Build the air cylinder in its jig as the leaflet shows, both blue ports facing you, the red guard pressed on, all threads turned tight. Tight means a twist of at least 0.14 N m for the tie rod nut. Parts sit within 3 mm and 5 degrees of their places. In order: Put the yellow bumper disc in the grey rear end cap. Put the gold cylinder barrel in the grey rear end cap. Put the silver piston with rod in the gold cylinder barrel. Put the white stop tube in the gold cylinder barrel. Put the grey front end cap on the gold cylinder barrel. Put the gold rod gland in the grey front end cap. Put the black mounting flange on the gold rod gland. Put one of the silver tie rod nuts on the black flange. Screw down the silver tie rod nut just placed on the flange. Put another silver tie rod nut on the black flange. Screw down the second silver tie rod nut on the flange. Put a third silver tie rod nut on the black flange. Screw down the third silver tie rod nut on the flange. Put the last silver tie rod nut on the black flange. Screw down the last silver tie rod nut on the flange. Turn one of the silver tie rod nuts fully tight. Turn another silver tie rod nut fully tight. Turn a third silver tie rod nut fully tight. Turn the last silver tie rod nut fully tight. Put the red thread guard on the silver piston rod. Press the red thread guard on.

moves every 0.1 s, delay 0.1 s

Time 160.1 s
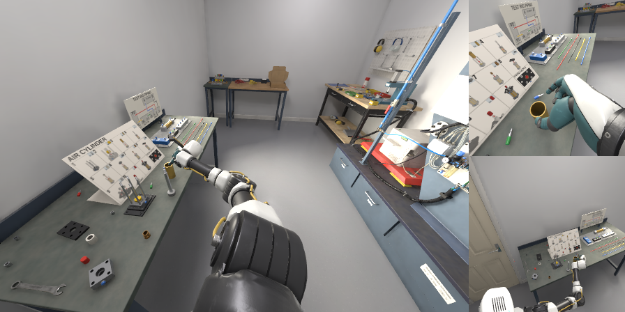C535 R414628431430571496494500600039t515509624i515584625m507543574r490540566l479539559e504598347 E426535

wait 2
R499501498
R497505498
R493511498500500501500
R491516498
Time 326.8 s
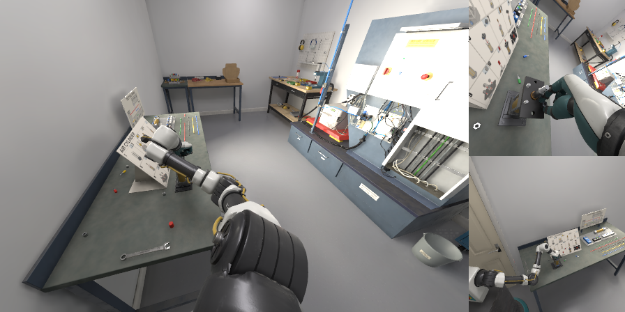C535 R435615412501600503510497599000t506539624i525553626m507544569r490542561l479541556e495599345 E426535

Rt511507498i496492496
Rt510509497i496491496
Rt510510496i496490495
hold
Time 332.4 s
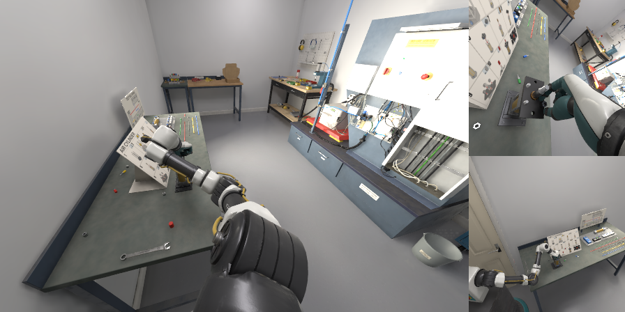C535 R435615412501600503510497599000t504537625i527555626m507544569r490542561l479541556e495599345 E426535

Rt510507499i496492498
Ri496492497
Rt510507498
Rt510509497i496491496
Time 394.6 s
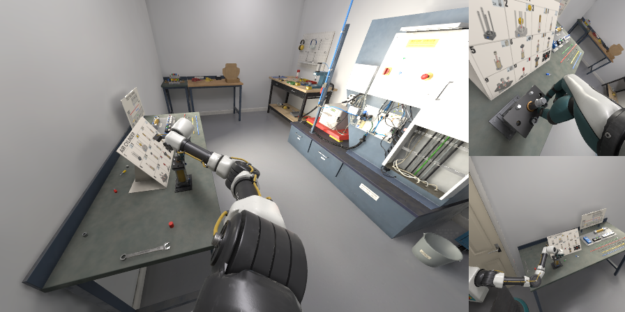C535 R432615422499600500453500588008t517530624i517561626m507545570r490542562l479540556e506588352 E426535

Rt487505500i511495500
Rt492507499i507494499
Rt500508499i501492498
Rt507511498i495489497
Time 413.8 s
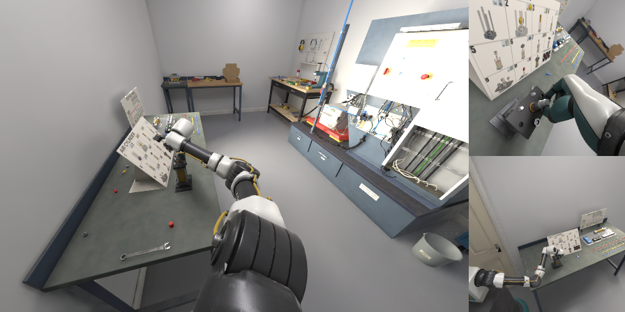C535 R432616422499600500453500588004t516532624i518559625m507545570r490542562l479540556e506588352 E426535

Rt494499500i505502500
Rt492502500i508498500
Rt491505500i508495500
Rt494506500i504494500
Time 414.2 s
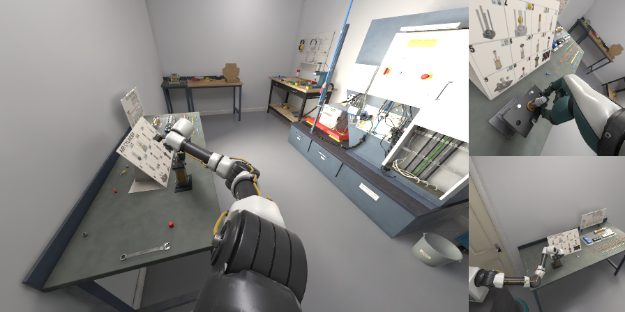C535 R432615422499600500453500588004t507533624i526559626m507545570r490542562l479540556e506588352 E426535

Rt501508500i499492499
Rt507511499i495489497
Rt510512498i494488496
Rt511508498i496493497
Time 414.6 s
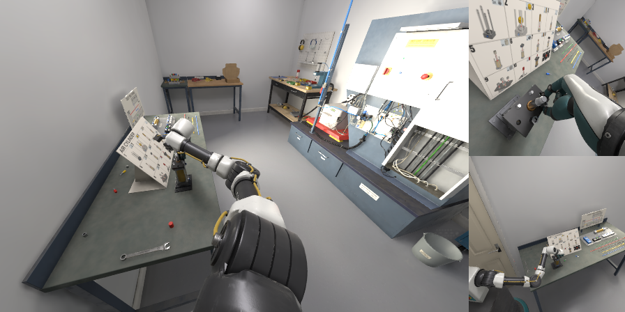C535 R432615422499600500453500588000t506537625i525552625m507545570r490542562l479540556e506588352 E426535

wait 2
Ri498494498
Rt506510497
hold
Rt506510497i497493497
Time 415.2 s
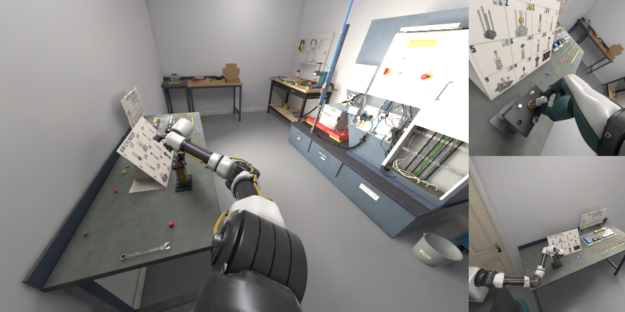C535 R432615422499600500453500588000t513536625i523552625m507545570r490542562l479540556e506588352 E426535

hold
hold
Rt502510497i499493497
Rt498503498i502500499
Rt495498499i504506500
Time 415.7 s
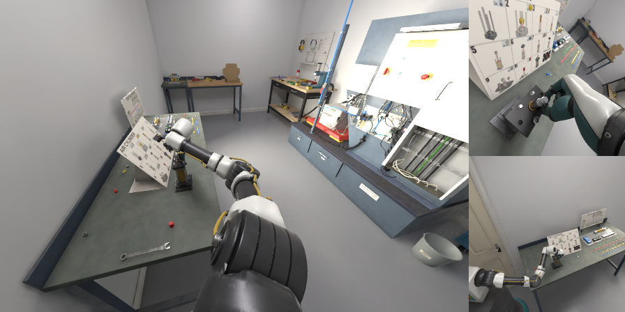C535 R432615422499600500453500588000t512536625i522553625m507545570r490542562l479540556e507588352 E426535

Rt496497499i503507500
Rt499496500i500507501
Rt504496500i495505501
Rt507497500i493503500
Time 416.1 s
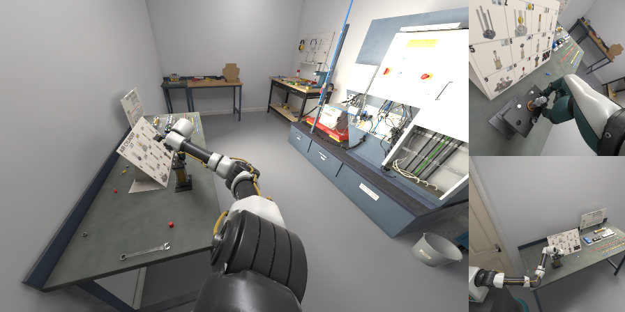C535 R432616422499600500453500588005t509532624i524560625m507545570r490542562l479540556e506588352 E426535

Rt499500500i501500500
Rt500501500i499500500m500500502r500500501
Rt502500500i497501500m499499504r500500502l500500502
Rm499499504
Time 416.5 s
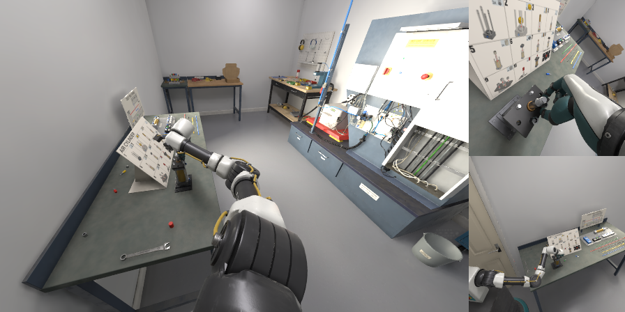C535 R432615422499600500453499588007t511531624i522561626m507545570r490542562l479540556e506588352 E426535

R500496499t503496500i497505500r500500502
R500490499i498504500r500499501l500499501
R500481498r500499501
R501467497r500499501
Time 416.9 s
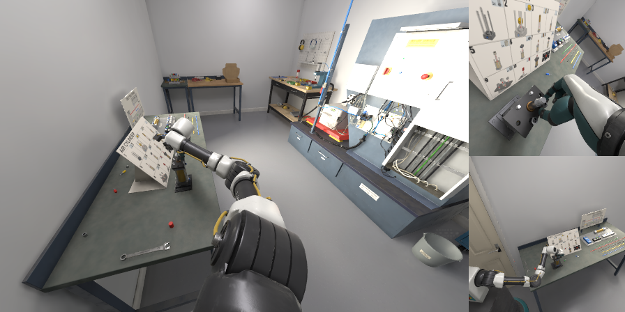C535 R432614422499600500453500588011t515528624i517565626m506544574r490541565l478540559e506588352 E426535

R499458492501499500500i499501500l501499501
R492458477502497499500
R484467462503495499500
R479482455502493500500
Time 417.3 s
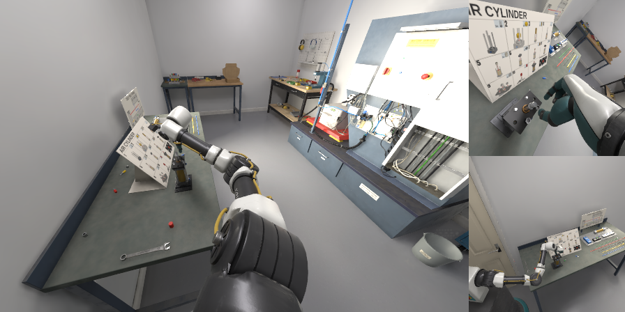C535 R431601418499600501452499588013t515527624i515566626m506544574r490540566l479539560e505584354 E426535

R478495458501492501500
R482503469499494501500
R489504482499496501500
R495501491
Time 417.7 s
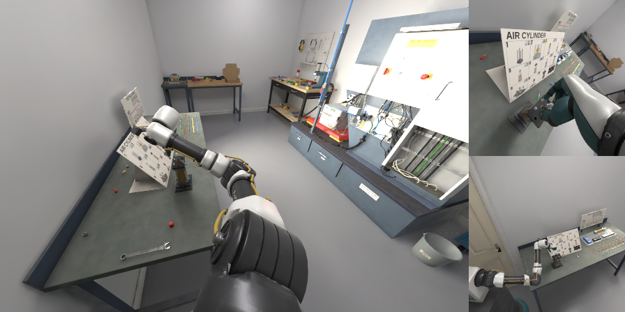C535 R422597403498600503444497582013t515527624i515567626m506544574r490540566l479539560e502589352 E426535

hold
hold
hold
hold
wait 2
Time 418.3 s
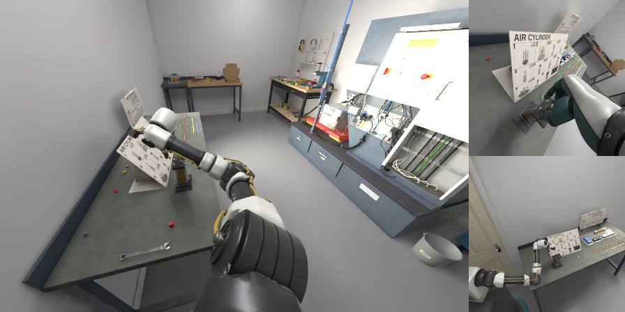C535 R421598401498600503442497582013t515527624i515567626m506544574r490540566l479539560e502589352 E426535

R499498499
hold
hold
hold
B501500500
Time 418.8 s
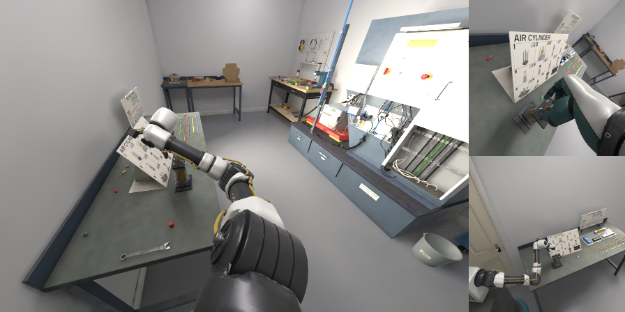C535 R421598401498600503442497582013t515527624i515567626m506544574r490540566l479539560e501589351 E426535

B508497500
B520494500
B530491500
B535490500
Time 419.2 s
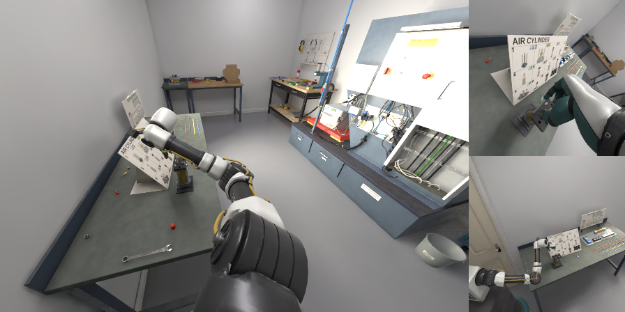C535 R420597402497600503442496582013t515527624i515567626m506544574r490540566l479539560e500589352 E425535

B535490501
B529491500
B519494500
hold
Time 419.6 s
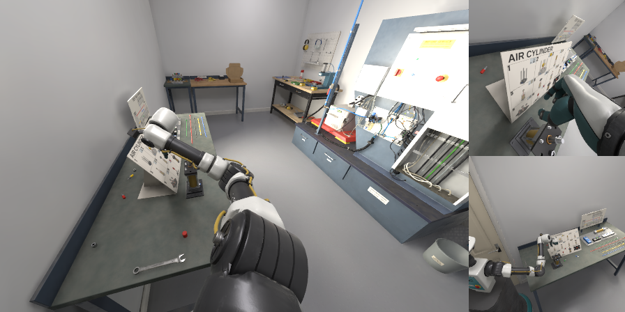C535 R422599401498600502442497582013t515527624i515567626m506544574r490540566l479539560e504589350 E426535

hold
hold
hold
hold
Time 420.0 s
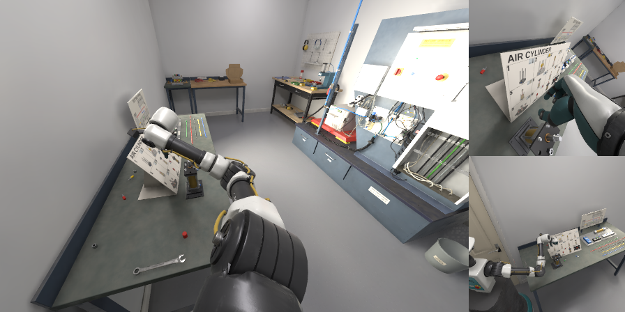C535 R421597401498600503442496582013t515527624i515567626m506544574r490540566l479539560e501588353 E426535

hold
hold
hold
hold
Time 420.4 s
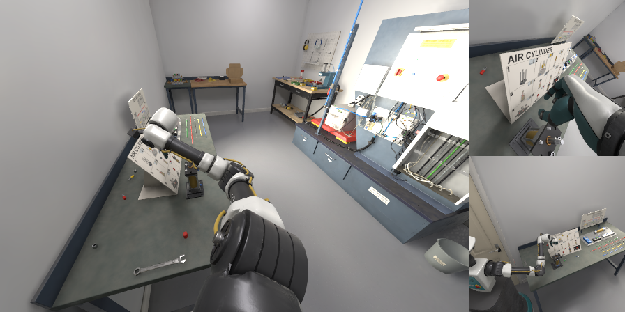C535 R421598401498600502442497582013t515527624i515567626m506544574r490540566l479539560e502589351 E426535

R499500493
R494504488500498500500
R488511478500496500500
R482516469501495499500
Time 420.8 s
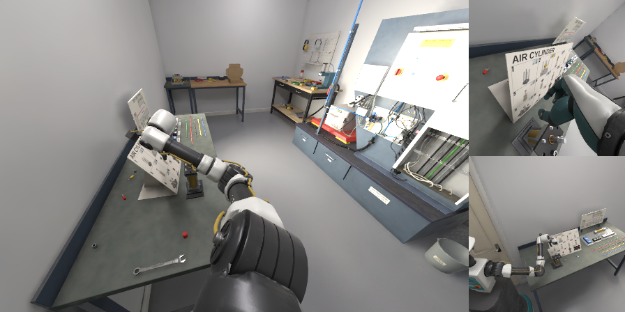C535 R418600397498600503440496580013t515527624i515567626m506544574r490540566l479539560e499592350 E426535

R478521462501494499500
R474522458500493499500
R473524456500493499500
R471525456500492500500
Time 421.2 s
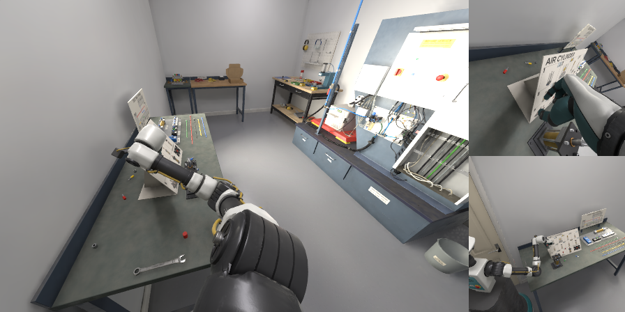C535 R410608384499600503434497575013t515527624i515567626m506544574r490540566l479539560e492603342 E426535

R471525457501491500500
R470524458500491500500
R469524459500491500500
R469524461500491500500
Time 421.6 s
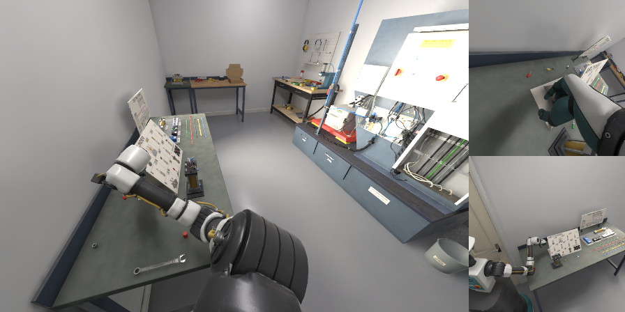C535 R399619368499600503426497567013t515527624i515567626m506544574r490540566l479539560e480615326 E426535

R468525460500490501500
R468525460499491500500
R467526461499492500500
R467525461499492500500
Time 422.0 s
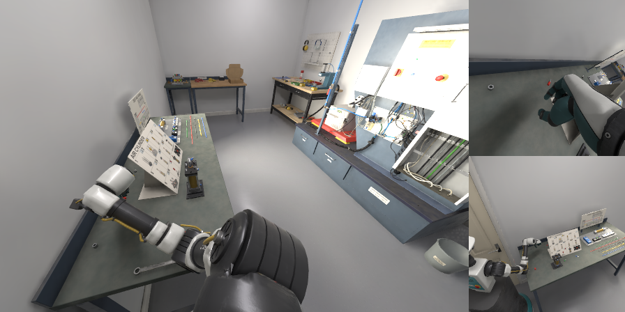C535 R386629353498600502418497557013t515527624i515567626m506544574r490540566l479539560e470621309 E426535

R468526461499492500500
R468524462499493499500
R470523465500494499500
R474520469500494500500
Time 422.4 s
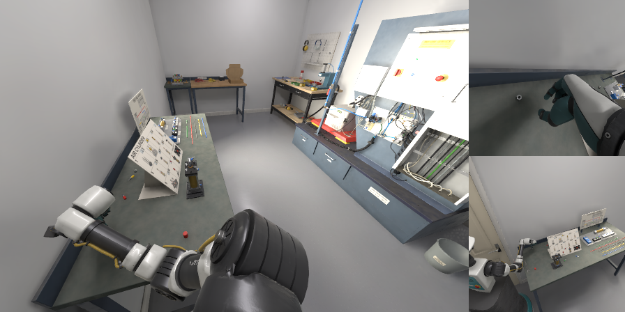C535 R371641336500600501412499548013t515527624i515567626m506544574r490540566l479539560e460620292 E426535

R482514477500496500500
R489508485500497500500
R495503493
hold
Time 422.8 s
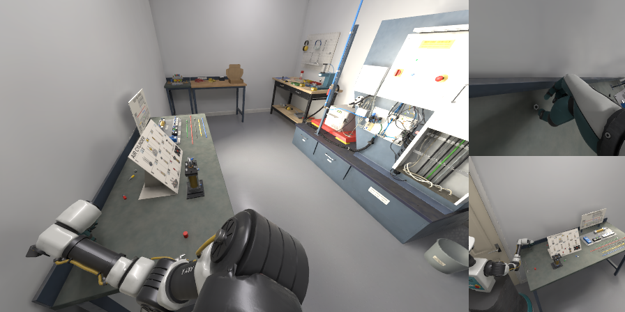C535 R365646330500600501410500543013t515527624i515567626m506544574r490540566l479539560e457619288 E426535

R500498499
hold
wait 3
R502502499
R502508499499501500500
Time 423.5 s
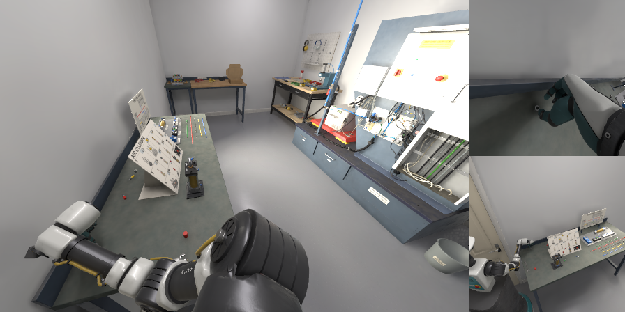C535 R365646330500600500410500543013t515527624i515567626m506544574r490540566l479539560e457619288 E426535

R502515499
R502519499
R502518498
R501513498
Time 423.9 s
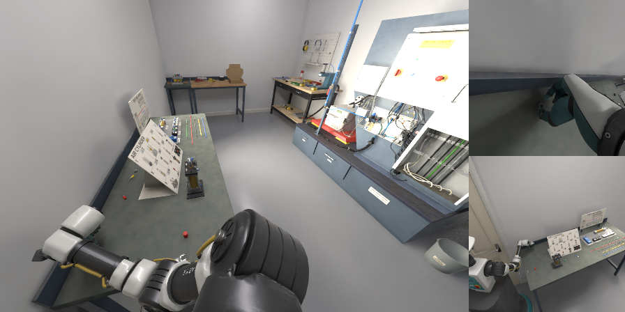C535 R366654330500600499410500544013t515527624i515567626m506544574r490540566l479539560e459621287 E426535

R500505499
hold
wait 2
Rt500504500i500495500
hold
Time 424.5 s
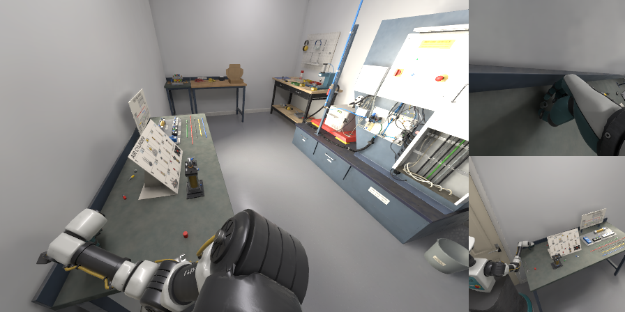C535 R366656330500600499410500544013t515527624i515567626m506544574r490540566l479539560e459621287 E426535

Ri500494500
Rt500503500i501494500
Rt500503500i501494500
Ri501494500
